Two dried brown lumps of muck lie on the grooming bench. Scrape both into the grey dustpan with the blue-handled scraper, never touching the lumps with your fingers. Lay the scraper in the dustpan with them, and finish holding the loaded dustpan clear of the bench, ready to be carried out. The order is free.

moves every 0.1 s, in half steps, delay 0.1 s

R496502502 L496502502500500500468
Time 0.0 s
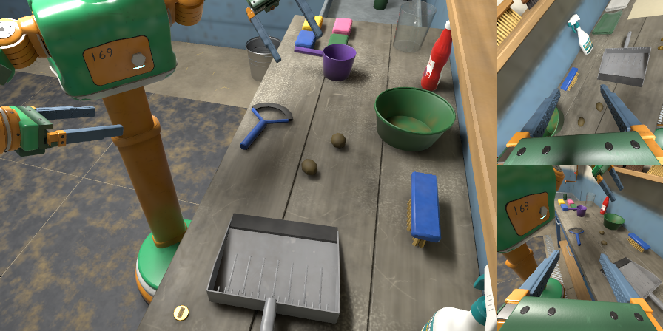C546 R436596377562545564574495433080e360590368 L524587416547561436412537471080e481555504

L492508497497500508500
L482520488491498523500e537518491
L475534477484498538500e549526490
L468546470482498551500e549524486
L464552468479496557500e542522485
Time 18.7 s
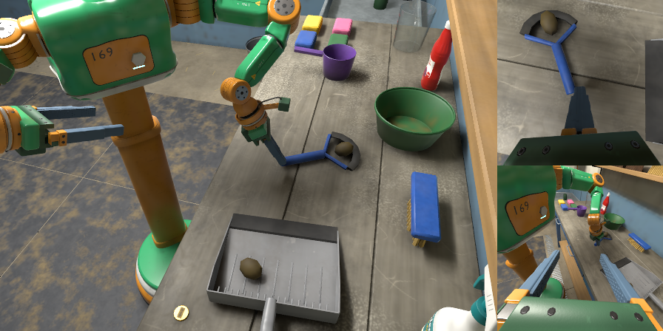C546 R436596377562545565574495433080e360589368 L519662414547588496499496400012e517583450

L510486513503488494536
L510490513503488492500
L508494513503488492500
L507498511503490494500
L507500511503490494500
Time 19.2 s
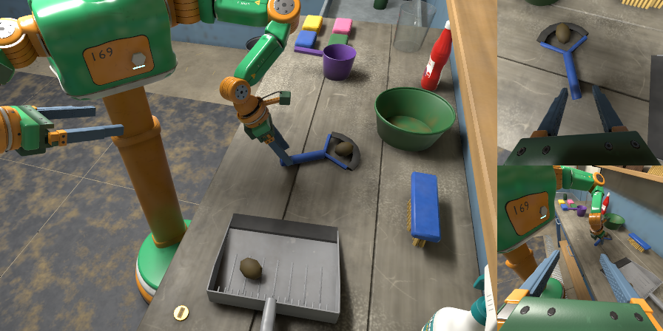C546 R436596377562545565574495433080e360589368 L523660416552585504509499400048e516583449

L508500513503488494500
L508500513501488494500
L507502511501490492500
L509510511503490494500
L509518511503492496500
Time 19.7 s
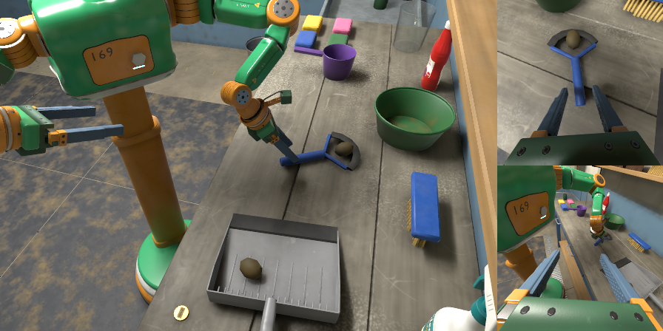C546 R436596377562545565574495433080e360589368 L526661419556582511519500402048e516584448

L507524507
L504528503500498498500
L502530504
L500526504
L498514502
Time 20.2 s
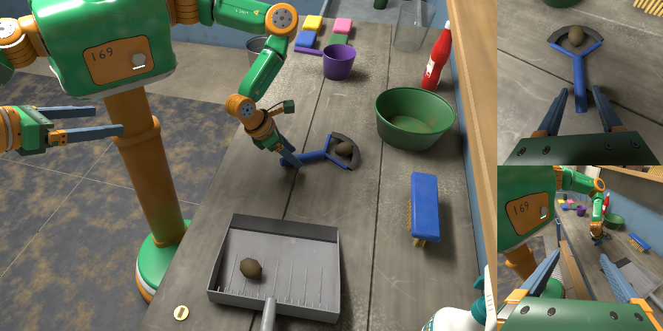C546 R436596377562545564574495433080e360589368 L529668420558581513522500402048e515588446

hold
hold
L496500502500500500460
L496500502500500500460
L496500500500500500460
L496500500500500500473
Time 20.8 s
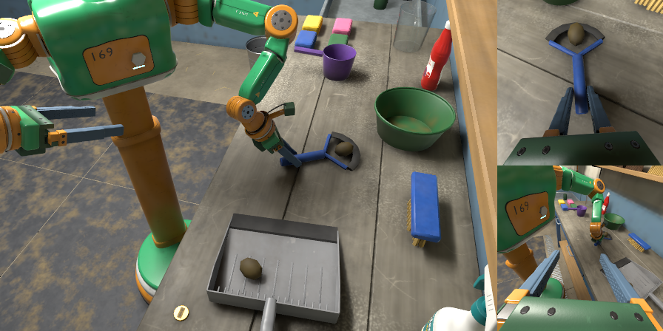C546 R436596377562545565574495433080e360589368 L529668420557581513522500402023e515588446

hold
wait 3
L494494497494504503500
L491484491487506508500
L488476487481508512500
L484474484481510512500
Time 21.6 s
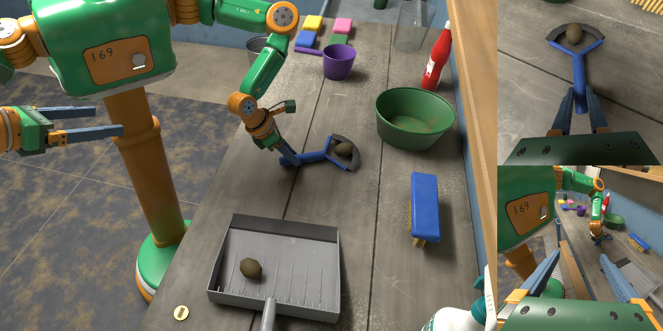C546 R436596377562545565574495433080e360589368 L528666419554584506519495402023e517586452

L477478477483516510500
L470484469489520507500
L467492464494524503500
L467498460498528500500
L467502460498530500500
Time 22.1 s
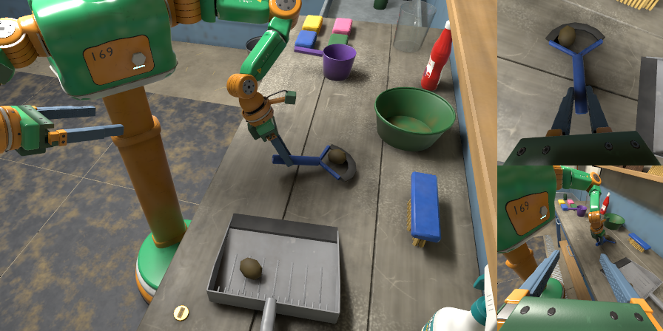C546 R436596377562545565574495433080e360589368 L521662411546588487502485401023e517584454

L467502460498530500500e497498476
L467500460500530500500e497494472
L469500459500528500500
L471500459498528500500
L471500461498528500500
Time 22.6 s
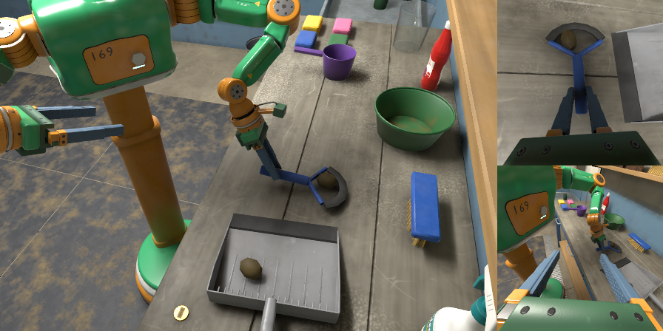C546 R436596377562545565574495433080e360589368 L513662399540588475475485405023e516583447

L473498463500528500500
L476496465500526498500
L476494467498524498500
L478492468498522500500
L480492468500522500500
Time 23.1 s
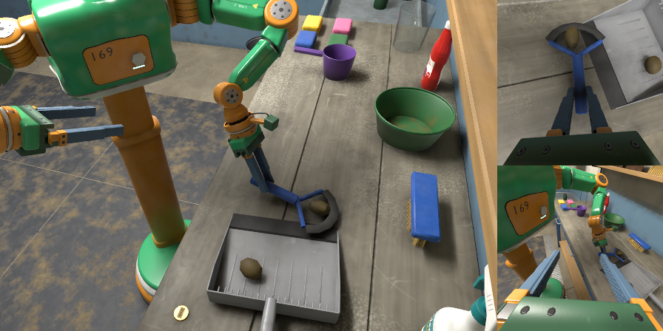C546 R436596377562545565574495433080e360589368 L507661389533588466452484414023e515582443

L480494468500522500500
L482498466500522500500
L484500464500520498500
L483504462498520496500
L483508462497518494500
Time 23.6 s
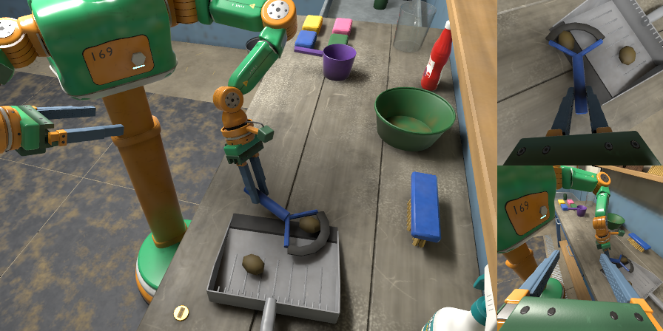C546 R436596377562545564574495433080e360589368 L503660379526588461435485425023e513582437

L483514458497512492500
L480516454497506490500
L481514456497502490500
L485512459497500490500
L488510465497500492500
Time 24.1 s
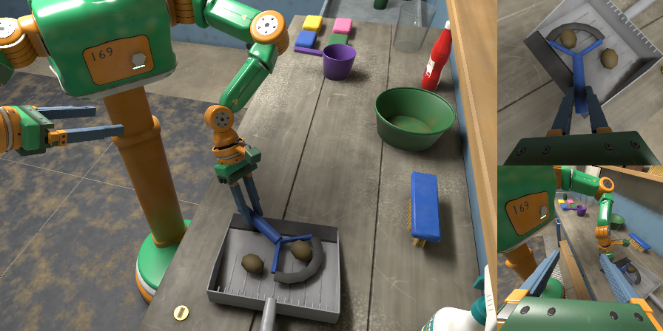C546 R436596377562545564574495433080e360589368 L500664367529585457429489431023e506586426

L491506473497500494500
L494504487498500496500
hold
hold
hold
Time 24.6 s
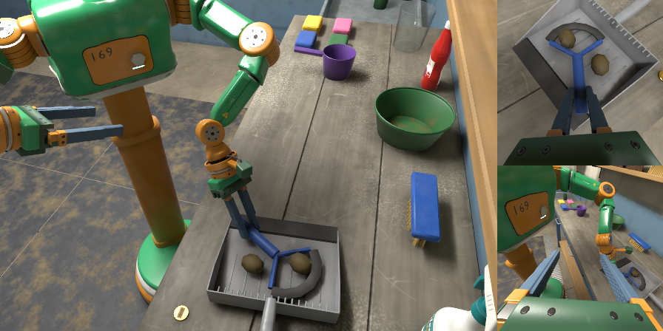C546 R436596377562545565574495433080e360589368 L499665362532584456428491431023e503587423

L496500500500500498513
hold
L496500502
hold
L496496502
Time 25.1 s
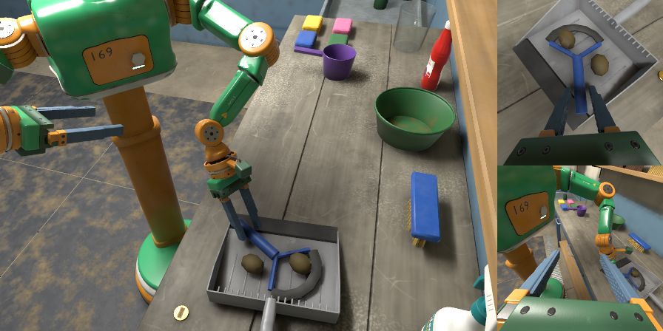C546 R436596377562545565574495433080e360589368 L499665362533583456428491431036e503587423

L495478505
L493456507e511464507
L491432507
L488420503502506500494
L479442490504526500500
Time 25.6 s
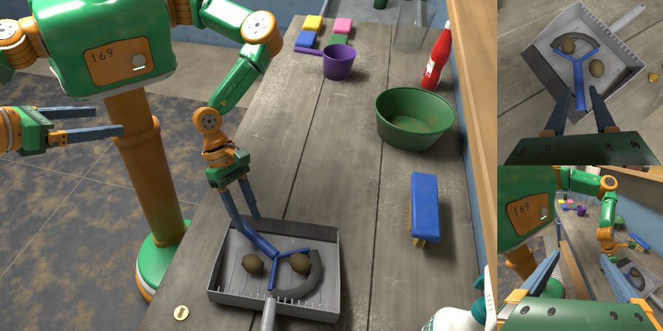C546 R436596377562545565574495433080e360590368 L498653363532583455428491432036e505577425

L469474474504544498500
L465500464503554496500
L463512462503558496500
L461516462500560496500
L461516464495558495500
